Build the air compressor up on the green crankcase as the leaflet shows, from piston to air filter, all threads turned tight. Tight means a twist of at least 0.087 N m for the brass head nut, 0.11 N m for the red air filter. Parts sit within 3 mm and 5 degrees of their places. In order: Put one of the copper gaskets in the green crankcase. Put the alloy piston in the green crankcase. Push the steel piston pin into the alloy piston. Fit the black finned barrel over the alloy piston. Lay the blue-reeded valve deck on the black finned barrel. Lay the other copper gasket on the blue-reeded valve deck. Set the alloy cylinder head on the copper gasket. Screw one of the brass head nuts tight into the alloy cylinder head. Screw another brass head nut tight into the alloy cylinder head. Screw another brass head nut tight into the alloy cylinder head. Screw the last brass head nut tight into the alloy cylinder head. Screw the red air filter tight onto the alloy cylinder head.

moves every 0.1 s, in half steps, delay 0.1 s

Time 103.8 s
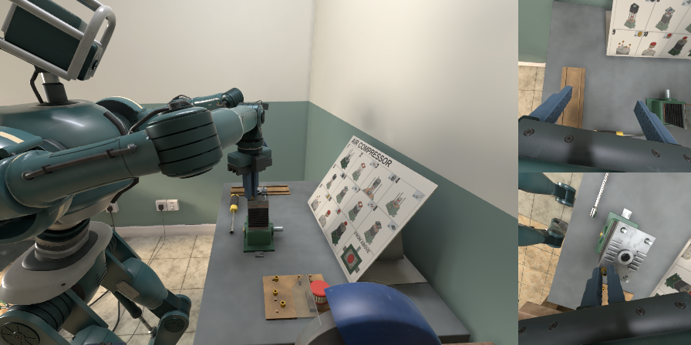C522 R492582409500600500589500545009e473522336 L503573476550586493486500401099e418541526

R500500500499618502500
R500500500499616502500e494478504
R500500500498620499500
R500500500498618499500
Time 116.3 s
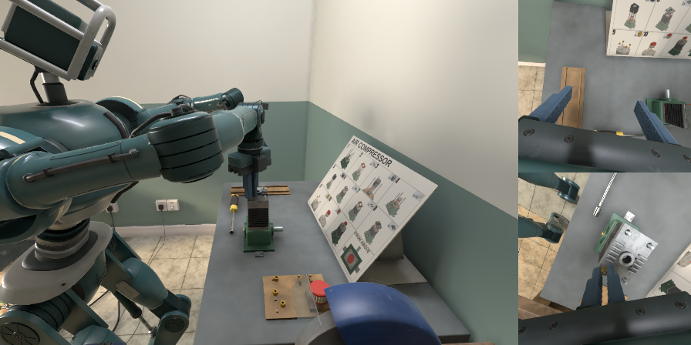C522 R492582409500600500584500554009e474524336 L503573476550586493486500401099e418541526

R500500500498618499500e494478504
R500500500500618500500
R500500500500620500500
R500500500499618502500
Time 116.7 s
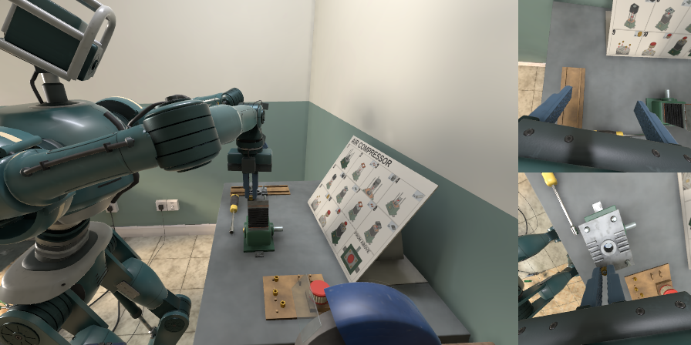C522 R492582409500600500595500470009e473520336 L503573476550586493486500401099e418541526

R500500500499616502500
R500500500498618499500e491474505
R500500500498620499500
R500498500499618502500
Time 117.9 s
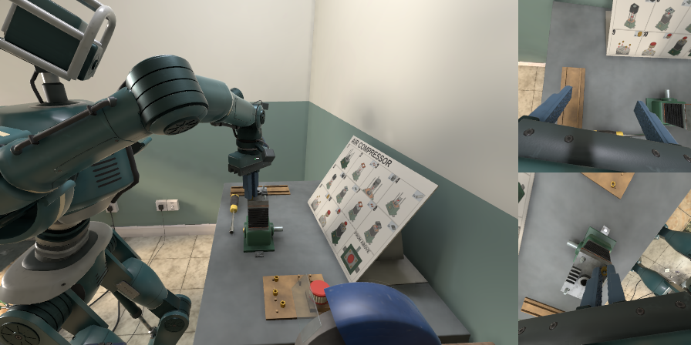C522 R492582409500600500429500429010e468509340 L503573476550586493486500401099e418541526

R500498500500500500508
hold
hold
R501498498
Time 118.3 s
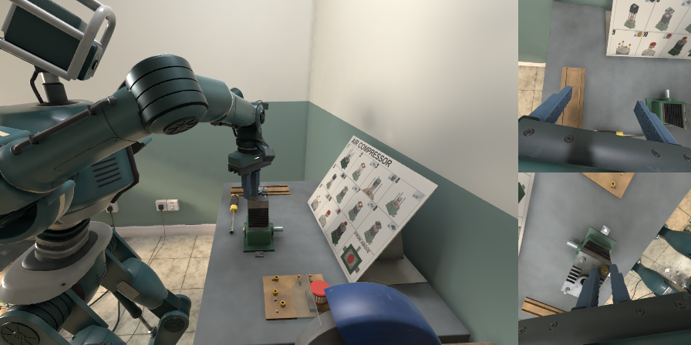C522 R492582409500600500429500429018e468509340 L503573476550586493486500401099e418541526

R501482498500498500500
R502466494500492500504
R507468477500470500500
R512482458500444500500
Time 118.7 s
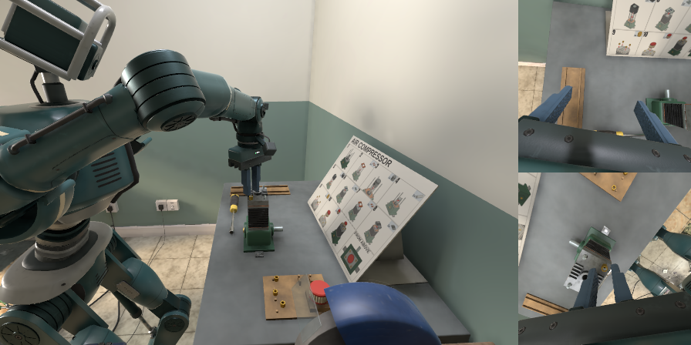C522 R493577408500600500433500426022e468508339 L503573476550586493486500401099e418541526

R519492441500422500500
R523498430500408500500
R524506428500400500500
R523512432500398500500
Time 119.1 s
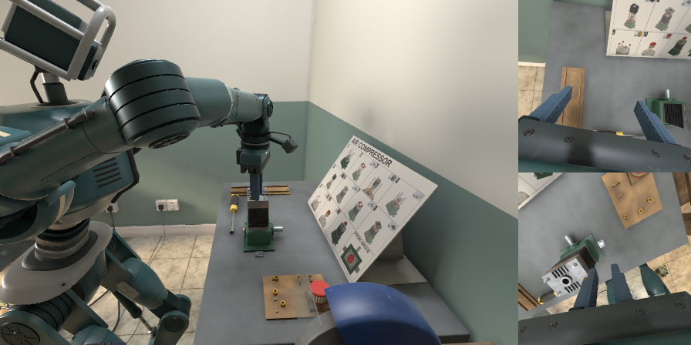C522 R497576395500600500487500401022e468510328 L503573476550586493486500401099e418541526

R521522435500400500500
R520530439500398500500
R516542442500398500500e496530455
R517550446500398500500
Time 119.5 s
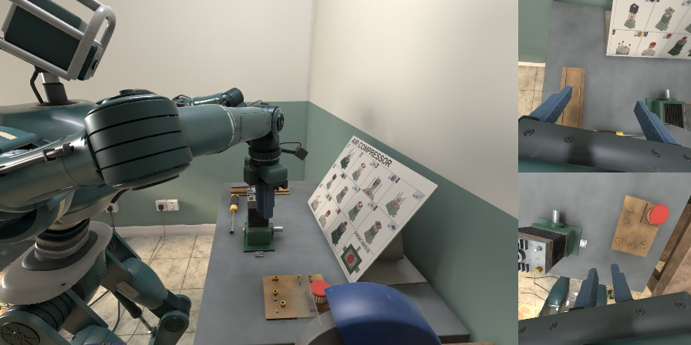C522 R502582380500600500565500424022e468519313 L503573476550586493486500401099e418541526

R515556450500398500500
R515560450500400500500
R515560450500400500500
R515560452500400500500
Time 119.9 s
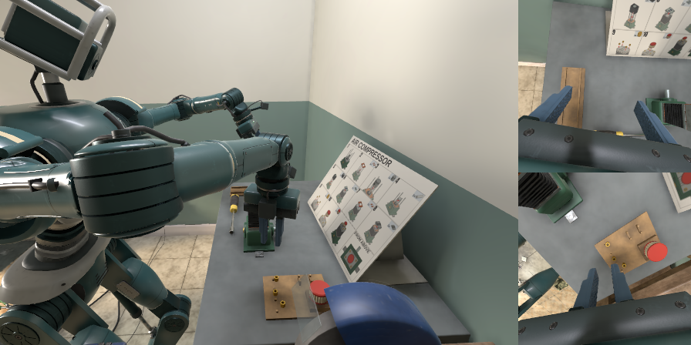C522 R505593370500600500598500479022e468526307 L503573476550586493486500401099e418541526

R515562456501410498500
R512562464501426498500
R507554477500454500500e497522490
R503540493500480500500
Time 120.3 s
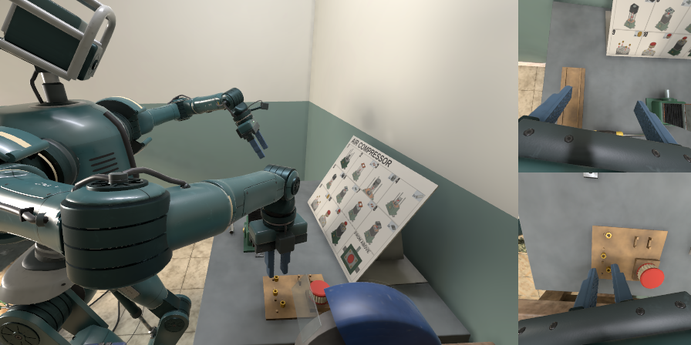C522 R508607361500600500592500540022e466535301 L503573476550586493486500401099e418541526

R500522500500494500500
hold
hold
hold
R497514507
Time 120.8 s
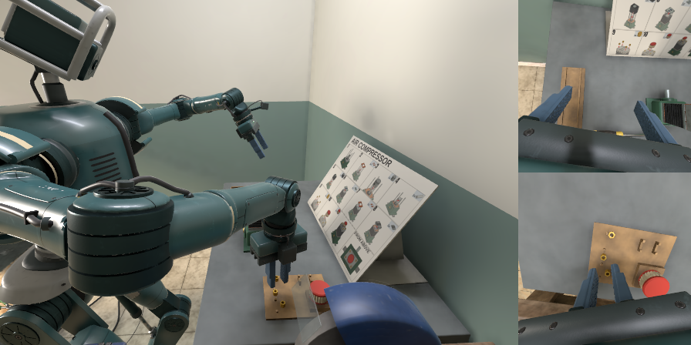C522 R508610361500600500591500542022e467536301 L503573476550586493486500401099e418541526

R493530512
R494536510
R498532506500498500500
R499528502
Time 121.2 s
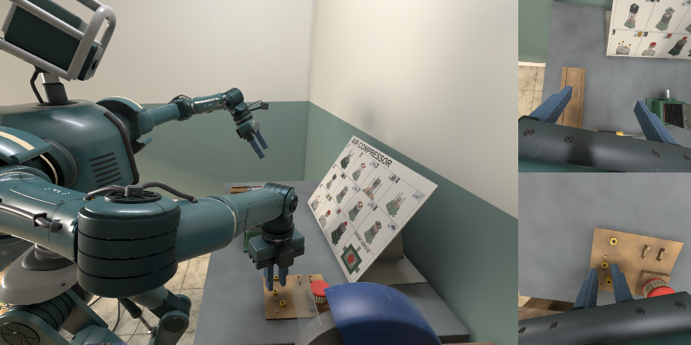C522 R507615363500600500591500542022e467539303 L503573476550586493486500401099e418541526

R498524499
R500514500
hold
hold
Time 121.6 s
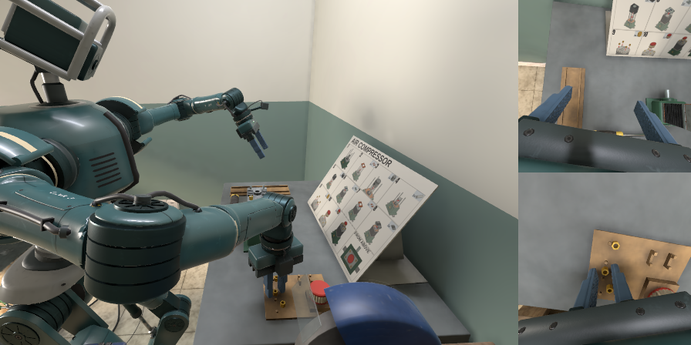C522 R507620363500600500590500543022e468541303 L503573476550586493486500401099e418541526

R500500500500500500485
hold
hold
hold
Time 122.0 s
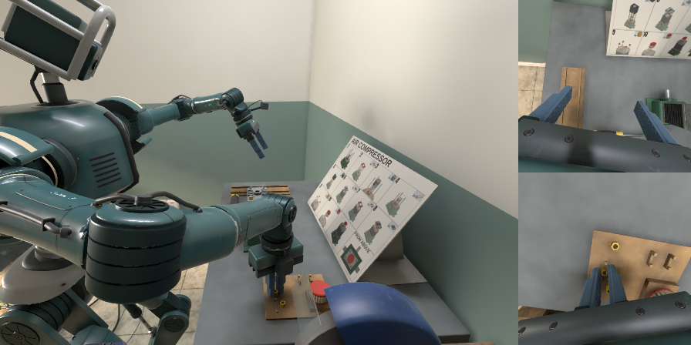C522 R507620363500600500590500543010e468541304 L503573476550586493486500401099e418541526

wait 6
R500502500
hold
hold
R500482500
R502458505500496500500
R510436523500480500500
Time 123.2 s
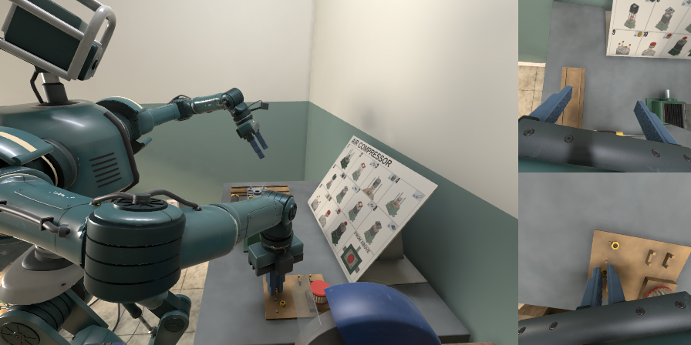C522 R507618364500600500590500543009e468541303 L503573476550586493486500401099e418541526

R517428543500460500500
R524424559500444500500
R527424567500436500500
R529422569500434500500
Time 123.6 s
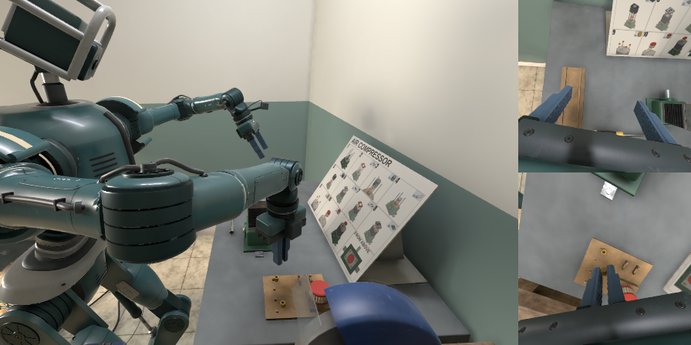C522 R511602373500600500572500570009e470535309 L503573476550586493486500401099e418541526

R528424571500434500500e516468573
R523428573500434500500
R516434575500432500500
R504442577500432500500
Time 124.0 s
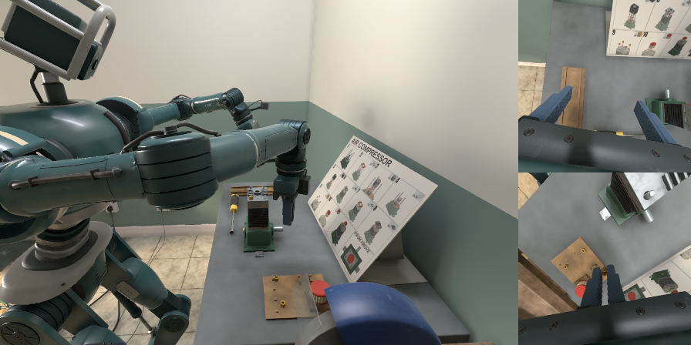C522 R516586389500600500530500595009e474529325 L503573476550586493486500401099e418541526

R494452581503432499500
R480462584503434499500
R467470588500434500500
R458478591500434500500
